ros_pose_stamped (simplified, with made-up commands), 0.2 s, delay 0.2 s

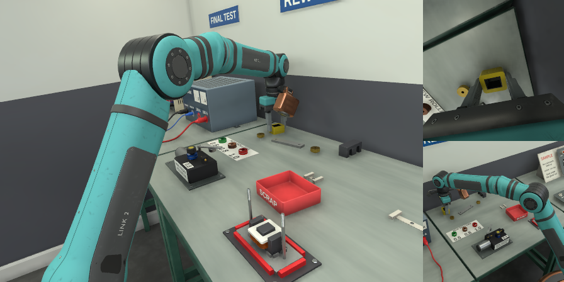R 935 202 23, 0 0 -100, 92 -39 -1, 49. Camera 129 -408 357, 58 74 -34, 75 -65 -12
pose: {position: {x: 0.9346, y: 0.2021, z: 0.0226}, orientation: {x: -0.834, y: -0.552, z: 0.001, w: 0.003}}
gripper: {position: 0.0487}

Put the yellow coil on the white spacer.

pose: {position: {x: 0.9329, y: 0.2010, z: 0.0388}, orientation: {x: -0.834, y: -0.552, z: 0.001, w: 0.003}}
gripper: {position: 0.0399}
